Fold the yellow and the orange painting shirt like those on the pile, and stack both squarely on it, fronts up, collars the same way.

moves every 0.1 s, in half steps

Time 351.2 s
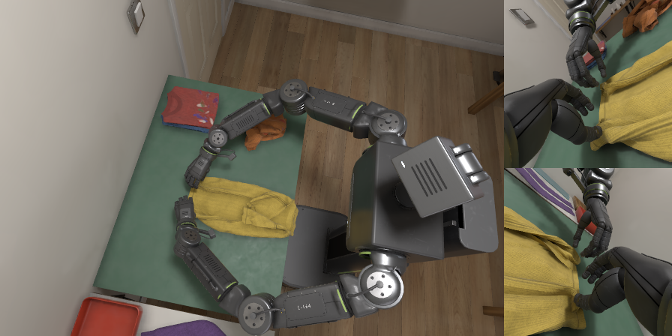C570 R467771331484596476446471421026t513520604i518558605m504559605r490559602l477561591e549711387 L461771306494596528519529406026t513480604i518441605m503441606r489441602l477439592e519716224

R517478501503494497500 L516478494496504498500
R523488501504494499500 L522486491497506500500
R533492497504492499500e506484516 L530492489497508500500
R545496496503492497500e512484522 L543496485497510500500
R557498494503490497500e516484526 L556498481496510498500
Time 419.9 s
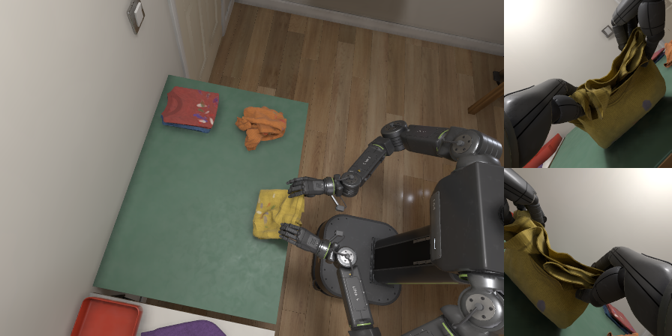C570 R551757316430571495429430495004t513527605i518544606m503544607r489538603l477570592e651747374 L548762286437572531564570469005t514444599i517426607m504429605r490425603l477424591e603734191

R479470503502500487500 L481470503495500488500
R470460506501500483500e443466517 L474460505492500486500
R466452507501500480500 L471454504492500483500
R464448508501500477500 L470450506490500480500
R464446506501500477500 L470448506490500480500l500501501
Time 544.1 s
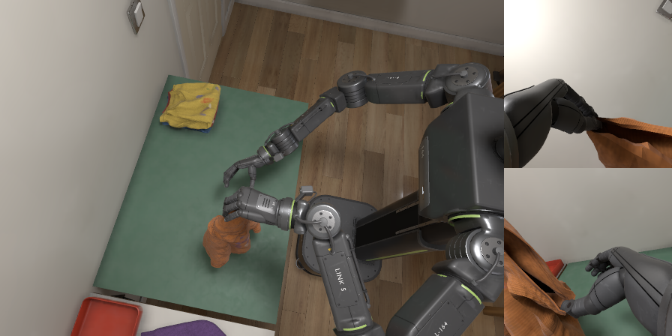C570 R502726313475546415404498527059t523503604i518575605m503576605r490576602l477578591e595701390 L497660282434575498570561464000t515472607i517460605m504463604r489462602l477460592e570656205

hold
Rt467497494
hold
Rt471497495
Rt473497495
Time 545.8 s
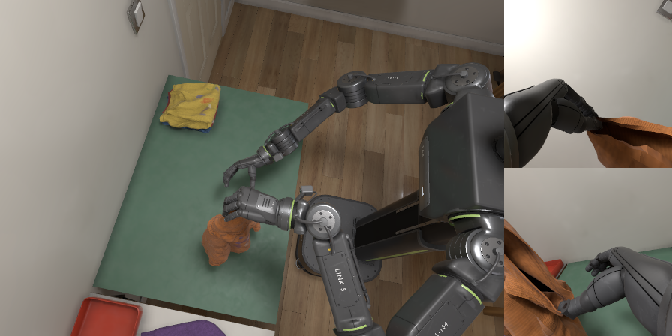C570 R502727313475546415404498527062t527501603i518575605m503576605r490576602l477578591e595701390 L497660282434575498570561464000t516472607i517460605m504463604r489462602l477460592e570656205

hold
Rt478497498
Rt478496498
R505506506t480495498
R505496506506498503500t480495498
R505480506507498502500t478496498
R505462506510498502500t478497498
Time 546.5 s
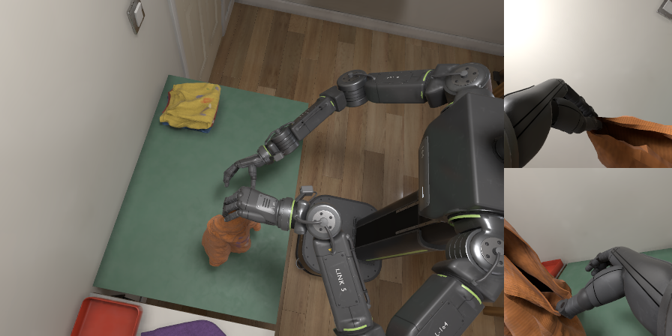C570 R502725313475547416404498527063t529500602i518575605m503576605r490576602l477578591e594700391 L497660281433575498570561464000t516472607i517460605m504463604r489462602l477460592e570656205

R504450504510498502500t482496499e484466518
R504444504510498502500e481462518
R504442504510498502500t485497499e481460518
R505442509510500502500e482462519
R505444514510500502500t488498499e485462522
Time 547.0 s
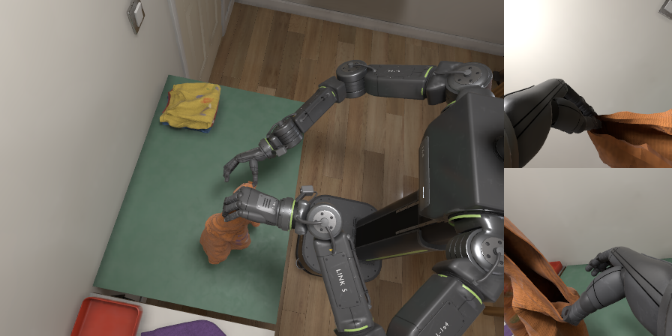C570 R503713313475553419404497527065t519498602i518575605m503576605r490576602l477578591e591693395 L497659281433574498570562464000t515471606i517459605m504463604r489462602l477460592e570656204

R508444520508498500500t490499499e490462525
R509450527508498500500e495464527
R510458532t492499499e499468528
R510472534t494499499e506476530
R511486542e513482532
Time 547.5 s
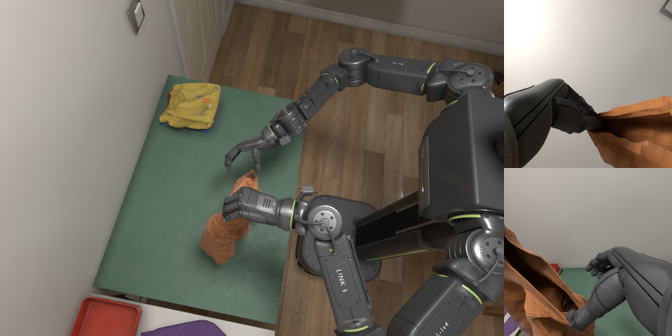C570 R504704319476557421404496527065t512498602i518575605m503576605r490576602l477578591e590686401 L497658281433574498570562464000t515470606i517459605m504463604r489462602l477460592e570656204

R511494547497500503500
R512498554494500503500t496500500
R513500553491498502500
R512502546
R510502532496498501500
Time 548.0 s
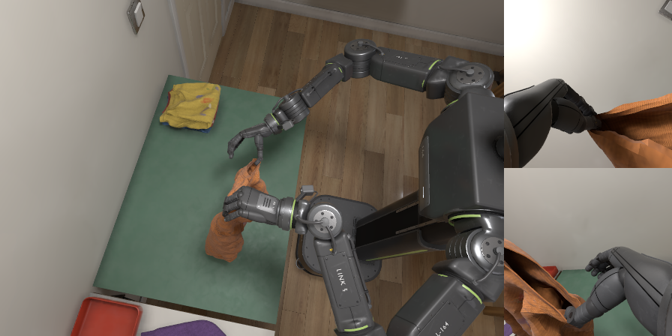C570 R505703328475554419404496527063t517500602i518575605m503576605r490576602l477578591e595685408 L497659281433574498570562464000t516470606i517459605m504463604r489462602l477460592e570656205

R506502519t491498499
Lt500470487
Rt489498499
R504504504t488498499
hold
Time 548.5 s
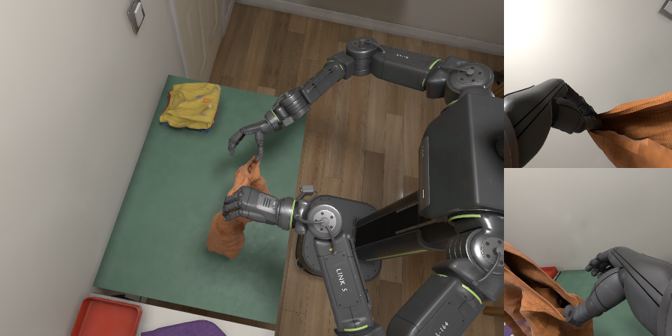C570 R506703330475553419404496527062t518500602i518575605m503576605r490576602l477578591e596684409 L497659281433574498570562464000t516470606i517459605m504463604r489462602l477460592e570656205

hold
Rt487498499
hold
hold
Rt487498499
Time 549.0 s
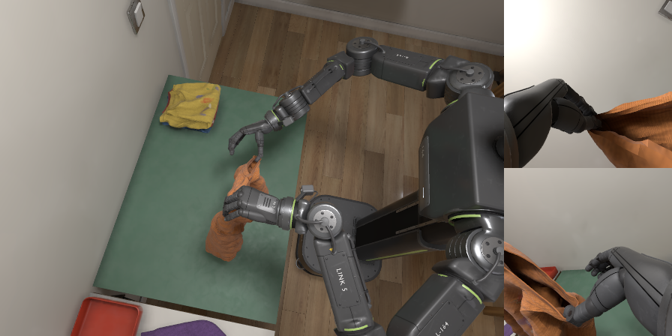C570 R506703330475553419404496527062t518500603i518575605m503576605r490576602l477578591e596684409 L497659282433574498570562464000t516470606i517459605m504463604r489462602l477460592e570656205

Rt486498499
hold
hold
hold
Rt486498498
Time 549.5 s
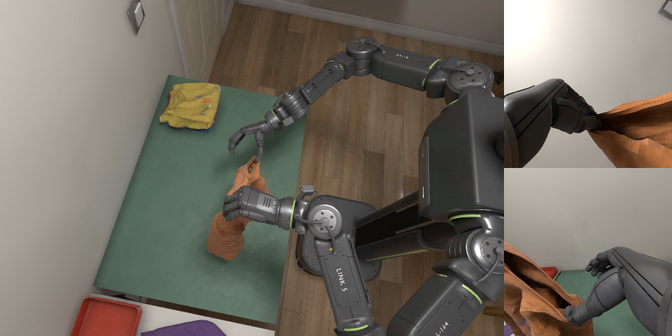C570 R506703330475553419404496527063t517500603i518575605m503576605r490576602l477578591e596684409 L497659282433574498570562464000t516470606i517459605m504463604r489462602l477460592e570656205

hold
hold
Rt486499498
hold
hold
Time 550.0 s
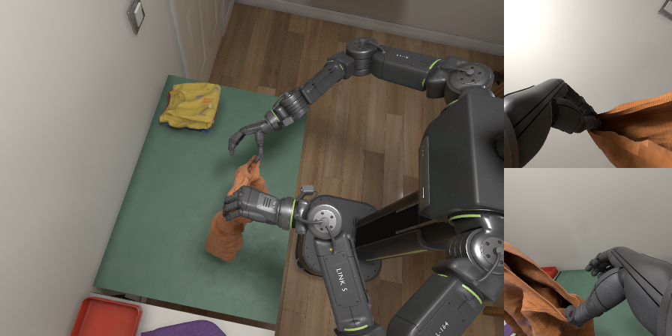C570 R506703330475553419404496527062t516501603i518575605m503576605r490576602l477578591e596684409 L497659282433574498570562464000t516470606i517459605m504463604r489462602l477460592e570656205

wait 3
Rt486498498
hold
hold
R503500503499498501500 L502496496
R503498500496496501500 L502498496
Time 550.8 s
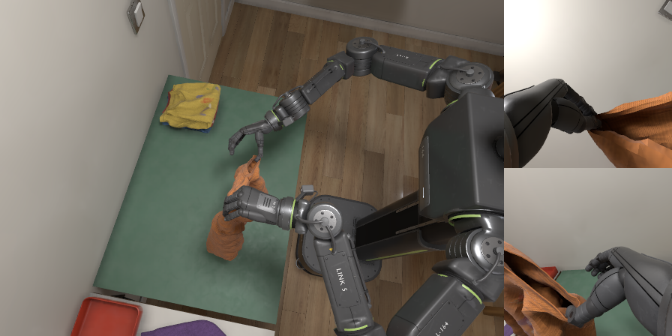C570 R506703330475552418404496527062t516501602i518575605m503576605r490576602l477578591e596684409 L497659282433574498570562464000t516470606i517459605m504463604r489462602l477460592e570656205

R500492494493492501500t486497498 L500502494504498499500
R498486491490488501500 L500506492506500497500
R493478487486484502500 L500510489507500496500
R492472483483482502500 L499514487509500495500
R492468480480480502500 L500516489510500493500
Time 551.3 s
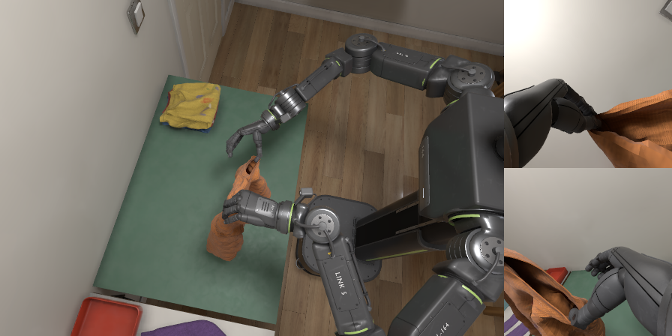C570 R505699327482545413402498519062t510500602i518575605m503576605r490576602l477578591e594680409 L496661280435576501571562466000t516470606i517459605m504463604r489462602l477460592e572657203

R492466483479480500500e468430497 L500520489512500492500
R489464485477482502500t495498499e471454489 L500522489512500492500
R488462487477484502500e487508480 L500522489510500491500
R491460487477484502500t499498500e497550470 L499522490509500492500
R495464491477484502500t501498500 L500522492509500492500
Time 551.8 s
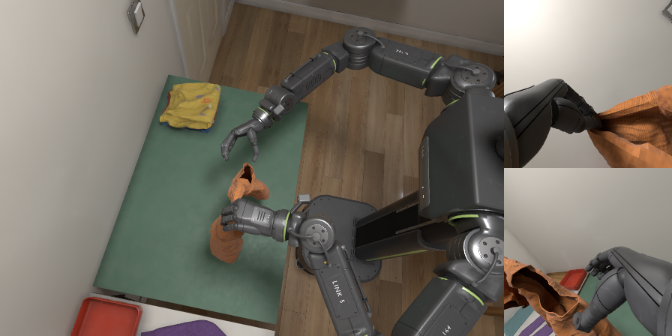C570 R502692323494531405400500507064t504498601i518575605m503576605r490576602l477578591e590675406 L496666278440579507575560471000t515470606i517458605m504463604r489462602l477460592e574658201

R496466498477486502500t507503502 L500522492509500492500
R497468506477488502500t508505503 L500522492509500492500
R498468513477488499500t506506503 L500526492510500491500
R498466518476488500500t503503502 L500528492510502491500
R496466522475488499500 L500528492510502491500
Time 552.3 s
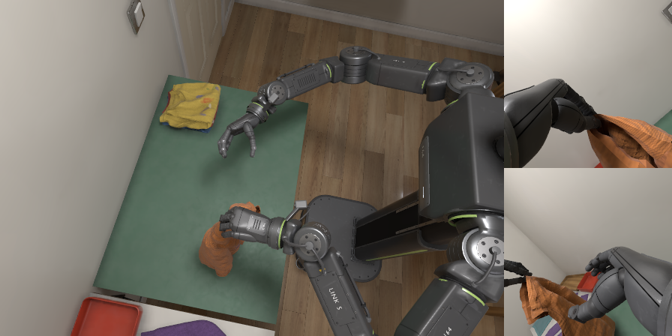C570 R501685324503515401400500497060t512503604i518575605m503576605r490576602l477578591e590686400 L495672276445582513579556475000t515470606i517458605m504463604r489462602l477460592e576660199

R496468525475488499500 L500528492509502489500
R497468527476488498500 L500528492509500489500
R497470527477488499500 L500526492509502489500
R499474525480490499500 L502524493507502490500
R499478523483492499500 L502520493507502493500e506498495
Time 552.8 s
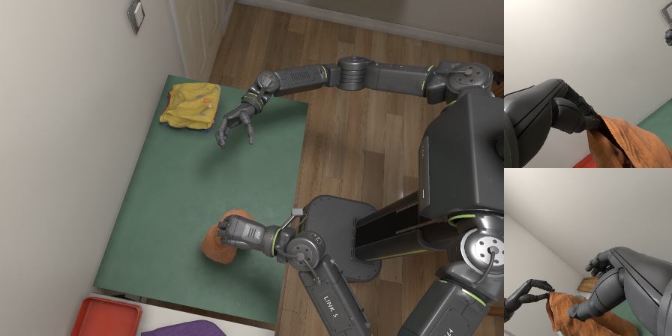C570 R500678329512498401401500488059t512503605i518575605m503576605r490576602l477578591e589689396 L495678274452585519583552478000t515470606i517458605m504463604r489462602l477460592e578661198

R499482517487494498500 L502516496506500495500
R501486513490496498500 L502510496504500496500
hold
R503496503497498500500
hold
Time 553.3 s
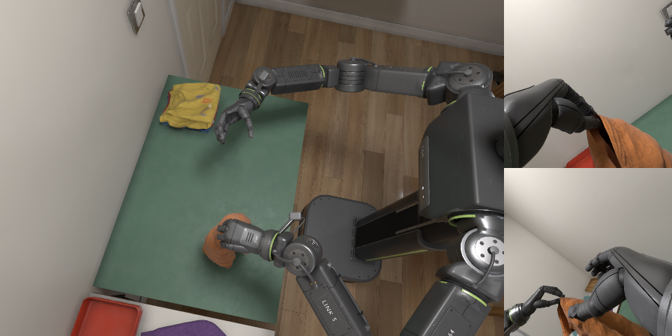C570 R500675332515491402401500485059t512503605i518575605m503576605r490576602l477578591e589690394 L495681274454586522584550479000t515470606i517458605m504463604r489462602l477460592e579661197

hold
hold
hold
R504498502
hold
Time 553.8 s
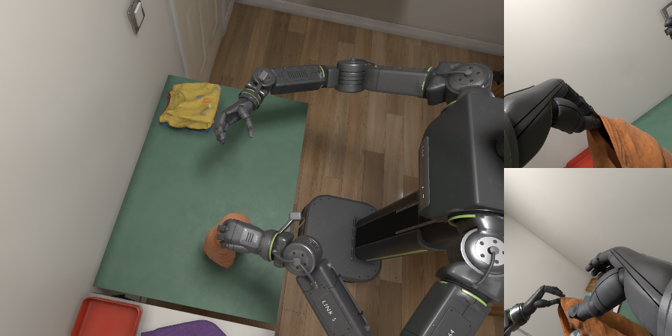C570 R500675332516491402401500484059t512503605i518575605m503576605r490576602l477578591e589690394 L495681274454586522584550479000t515470606i517458605m504463604r489462602l477460592e579661197

hold
R504502502501502501500 L503496503499500501500
R504510499503504500500 L504492504499498501500
R507520496507506502500 L504486507496498504500
R510528493510508502500 L504482507494496505500
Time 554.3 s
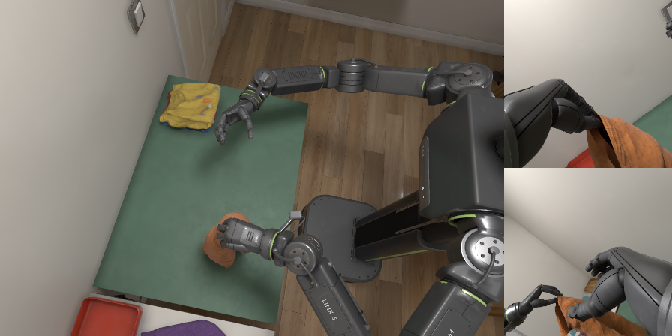C570 R500677331514493401401500486059t512503605i518575605m503576605r490576602l477578591e589690395 L495680274454586521584550479000t515470606i517458605m504463604r489462602l477460592e578660198

R513538491513510502500 L502478509494494508500
R515548486517512501500 L504472510493494510500
R518556484520514501500e518508519 L504468513491494511500
R518560481521516502500e519506521 L504466516488494511500
R519568482524518502500e517504522 L502464514488492511500
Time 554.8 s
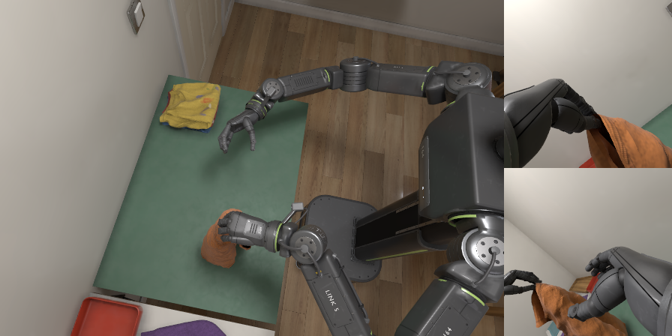C570 R502688328505505400400500495059t512503605i518575605m503576605r490576602l477578591e593693398 L495674276447584514581555479000t515470606i517458605m504463604r489462602l477460592e576660200

R519572480524518502500e515500519 L504462516487492512500
R519576480525520501500 L504460516487492512500
R519574477525520501500 L504460516487492512500
R518570478525518501500 L502462514487492512500
R518564475524516500500 L502464514487492512500
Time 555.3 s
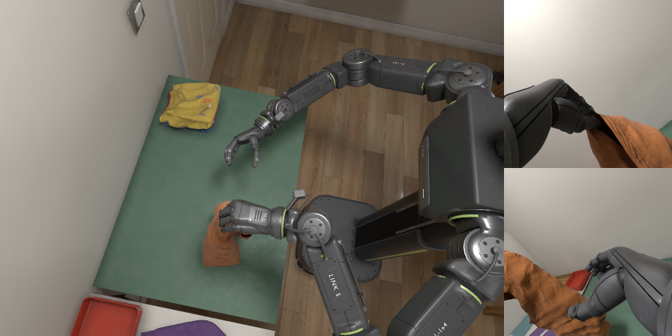C570 R505704323490523403400499510059t512503605i518575605m503576605r490576602l477578591e595689404 L495666278440580502578559478000t515470606i517458605m504463604r489462602l477460592e571658204

R519562477521514500500e440376506 L502466514488494511500
R518564484523516498500e435376486 L504466513488494511500
R517566489523516498500e448410469 L502466511488494511500
R513564491524516497500e455438460 L504468510490494509500
R513556491523514498500 L502472511491496508500
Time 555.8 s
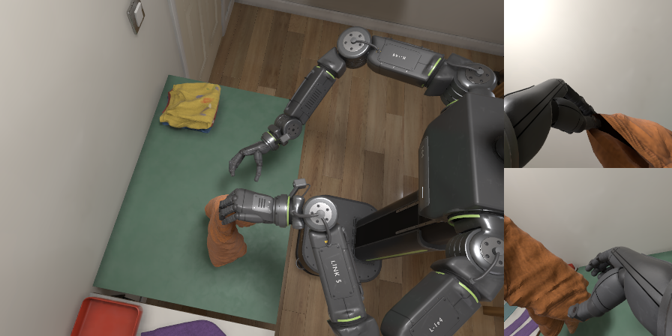C570 R507718319480537409402497520059t512503605i518575605m503576605r490576602l477578591e584668401 L494660280434575493574563477000t515470606i517458605m504463604r489462602l477460592e567657208

R513548491520512498500 L504476510493496507500
R510536493514510498500 L502482509491498505500
R509524495510506499500 L503486506
R506512495 L503490503497498503500
R506504497503502500500
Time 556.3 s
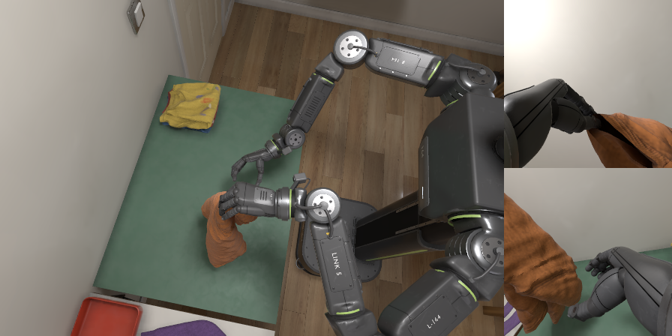C570 R508726318475546415404496526059t512503605i518575605m503576605r490576602l477578591e580664396 L494656282432572488572564475000t515470606i517458605m504463604r489462602l477460592e565655210

hold
R503498500
hold
hold
hold
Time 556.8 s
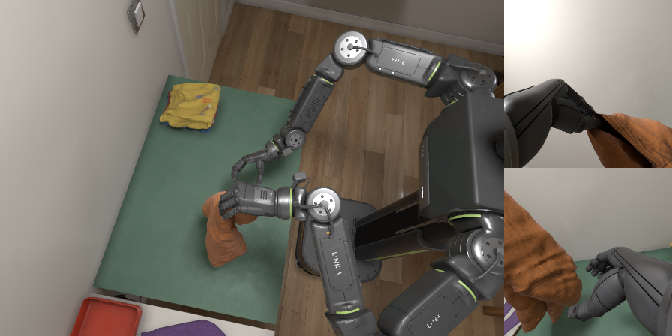C570 R508726317474547415404496527059t512503605i518575605m503576605r490576602l477578591e579664395 L494656282431572488572565475000t515470606i517458605m504463604r489462602l477460592e565655211

hold
R503500500
R504500499
hold
R503498500
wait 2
R503498500
R509498492499496499500
R522496477497486497500
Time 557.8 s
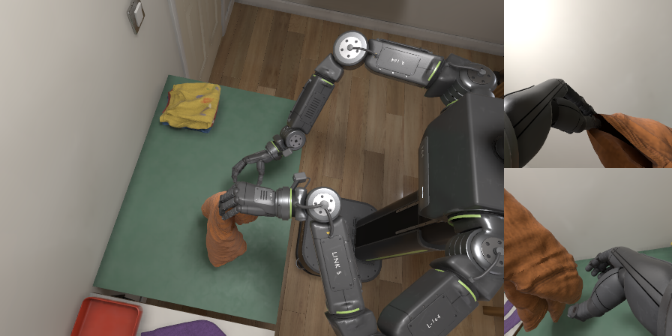C570 R509726316476547415403497526059t512503605i518575605m503576605r490576602l477578591e579664395 L494656282431572488572565475000t515470606i517458605m504463604r489462602l477460592e565655211

R542496457494474497500
R564496439494460497500
R584496429496448496500
R599496428502440496500
R609500438510438496500
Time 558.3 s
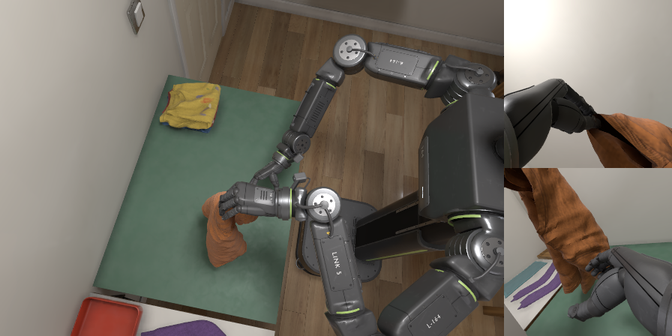C570 R525726303506545411400500493059t512503605i518575605m503576605r490576602l477578591e582670397 L494656282431572488572565475000t515470606i517458605m504463604r489462602l477460592e565655211

R608506458521438500500e533562518
R597518484534444504500e540566523
R571532519548456511500e550576525
R540542553559472514500e553574525
R506548587569492519500e554566524
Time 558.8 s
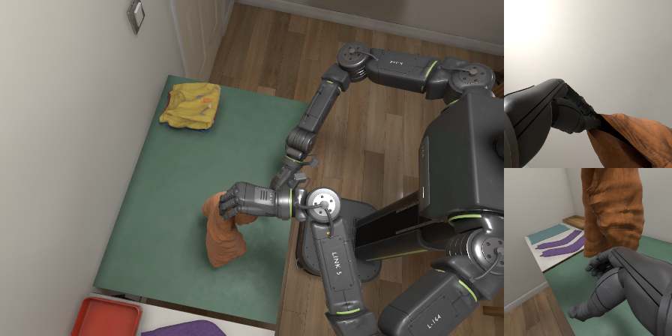C570 R541732304530569435408504461059t512503605i518575605m503576605r490576602l477578591e590683402 L494656282431572488572565475000t515470606i517458605m504463604r489462602l477460592e565655210

R476548619574512522500e553556522
R453538647578530523500e553548522
R440524666577544525500e550542519
R439506676571556524500e547536516
R447492673563560524500e543530515
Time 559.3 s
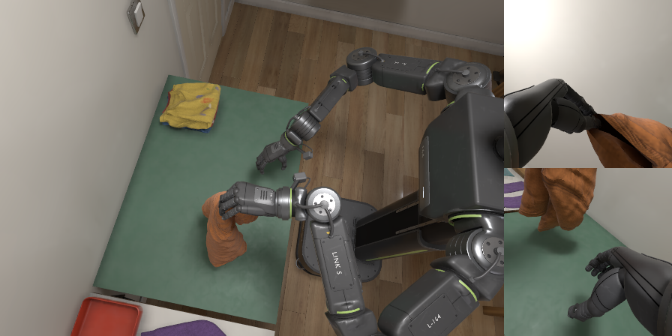C570 R530739337506597476401503489059t512503605i518575605m503576605r490576602l477578591e601693407 L494656282431572488572565475000t515470606i517458605m504463604r489462602l477460592e565655211

R461482658551558521500e536524513
R476478633542550519500e529518511
R486480600529538514500e520512507
R493484561519524509500e511508503
hold
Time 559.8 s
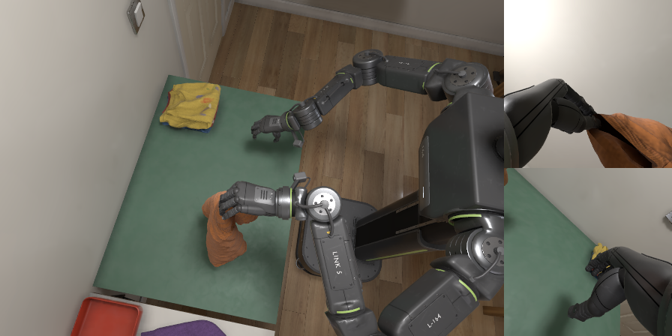C570 R525736362492600501402492519059t512503605i518575605m503576605r490576602l477578591e607697409 L494656282431572488572565475000t515470606i517458605m504463604r489462602l477460592e565655211

hold
hold
hold
R503498500
L504498502
L505498509
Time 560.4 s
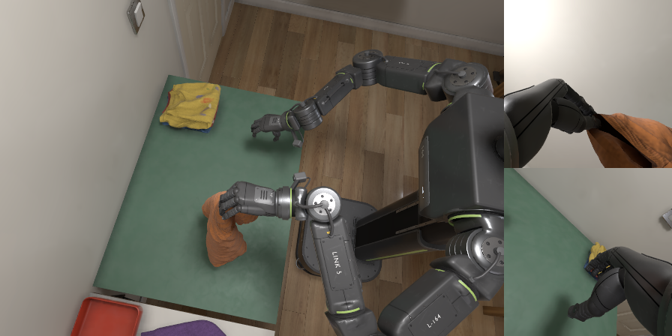C570 R525736362492600502402492519059t512503605i518575605m503576605r490576602l477578591e607697409 L494656282431572488572565475000t515470606i517458605m504463604r489462602l477460592e565655211

L505498520503502500500
L507500540504504499500e482496525
L507502558507504499500
L511502574510506499500
L512504584513506499500
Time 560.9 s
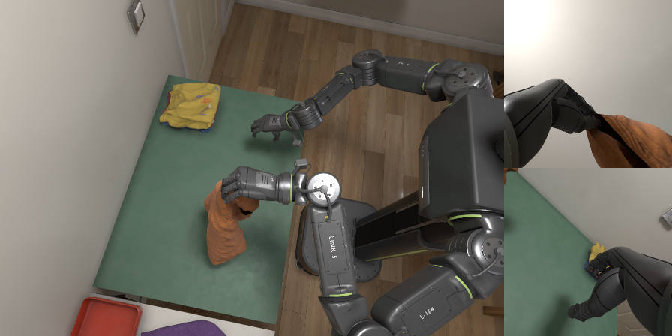C570 R525736362492600502402492519059t512503605i518575605m503576605r490576602l477578591e607697409 L495656292432573493572565476000t515470606i517458605m504463604r489462602l477460592e561655216

L513504588514508498500
L512506584517508498500
L510506570514508498500e478508550
L509506551514508498500e487508531
L506510530511506498500e494506517
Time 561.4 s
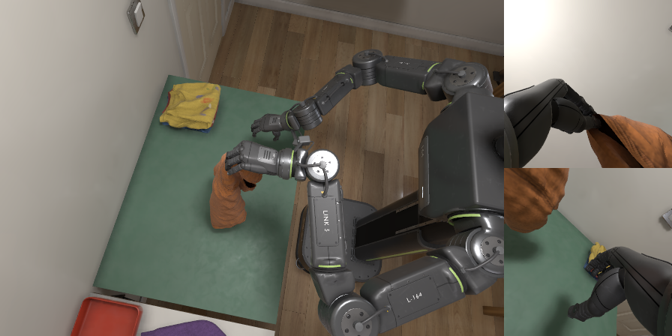C570 R525736362492600502402492519059t512503605i518575605m503576605r490576602l477578591e607697409 L497658308433574504572566479000t515470606i517458605m504463604r489462602l477460592e556658227

L505518512511506498500
L503528497512506495500
L500538489510506493500
L498550483507504490500
L498560480506504489500
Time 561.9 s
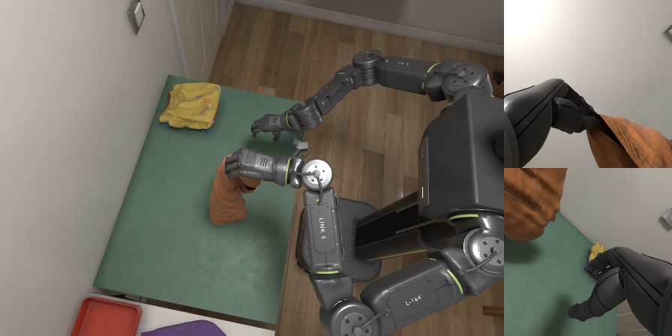C570 R525736362492600502402492519059t512503605i518575605m503576605r490576602l477578591e607697409 L497666308437577512574564481000t515470606i517458605m504463604r489462602l477460592e557662225

L498566480506506486500
L498572477506506486500
L497576476506506486500e521522470
L496578471506504486500
L496576471508504485500
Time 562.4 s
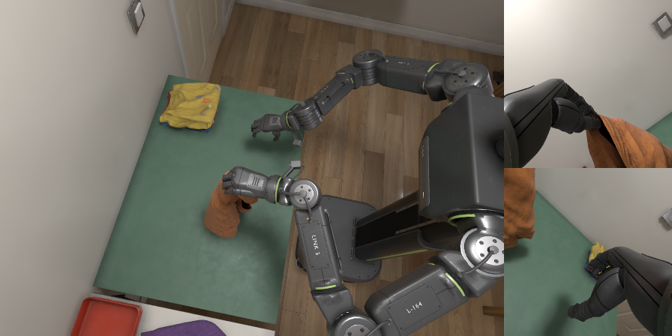C570 R525736362492600502402492519059t512503605i518575605m503576605r490576602l477578591e607697409 L495682303445582518580557481000t515470606i517458605m504463604r489462602l477460592e562667219

L497574470508504485500
L496572466508506485500
L495570462509506486500
L494574452511506485500
L494578443512506484500
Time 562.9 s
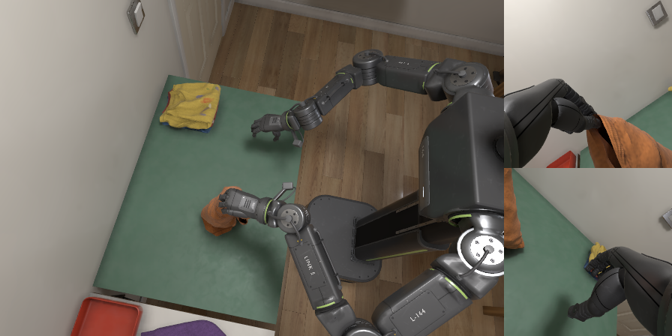C570 R525736362492600502402492519059t512503605i518575605m503576605r490576602l477578591e608697409 L494698295456586526585549481000t515469606i517458605m504463604r489462602l477460592e567672212

L492584432512506484500
L489588423514508482500e537506461
L489590417514508482500e536500462
L490590412515508481500e530496467
L490586412514508482500e525496474
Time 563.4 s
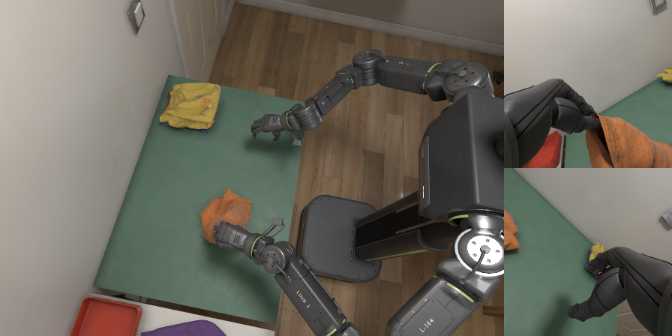C570 R525736362492600502402492519059t512503605i518575605m503576605r490576602l477578591e607697409 L492717279469588537590539481000t515469606i517458605m504463604r489462602l477460592e575674204

L490584415514508482500e515492484
L491578419512508484500e503482492
L492572423511506485500e487468501
L492560432510506488500
L493552442509504489500
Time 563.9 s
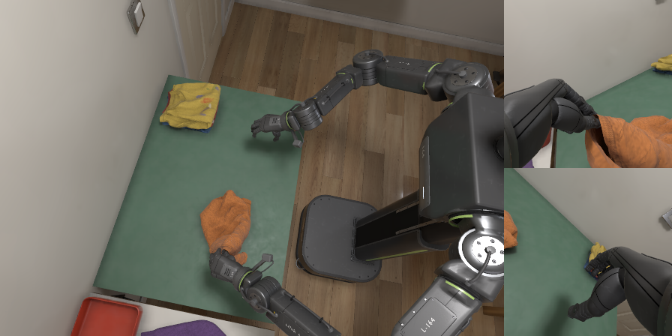C570 R525736362492600502402492519059t512503605i518575605m503576605r490576602l477578591e608697409 L490734263482587546593531478000t515469606i517458605m504463604r489462602l477460592e576669202

L495538453506502492500
L497526464503502494500
L501514480
hold
hold
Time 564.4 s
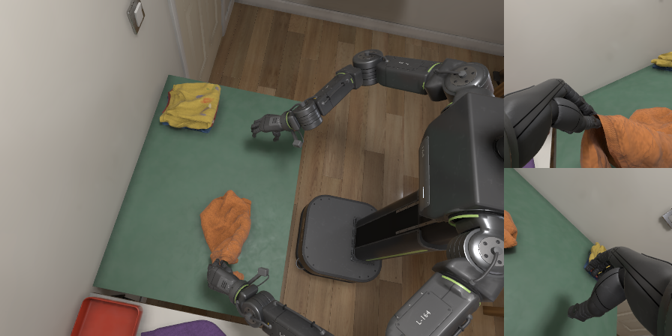C570 R525736362492600502402492519059t512503605i518575605m503576605r490576602l477578591e608697409 L489738257485586548593528478000t515469606i517458605m504463604r489462602l477460592e572664204

hold
hold
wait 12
R500506489t500502500i500496500m500497500r500497500l500497501
R498514474499500499500t500503500i500495500m500495500r500495500l500495501
R494526449t500503500
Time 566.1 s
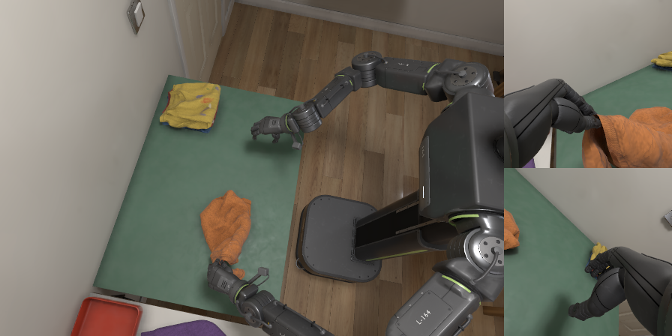C570 R524737360492600502402492519054t512505605i518571605m503572605r490573602l477574592e607698408 L489738257485586548593528478000t515469606i517458605m504463604r489462602l477460592e572664204

R492538426499500496500t500503500
R489550405499500496500t500503500i500498500
R489556391499500493500t501510500i500494500m500497500
R487560385t500500499i500499500m500499500
R488560383497500494500t500499500i500502500e461522398
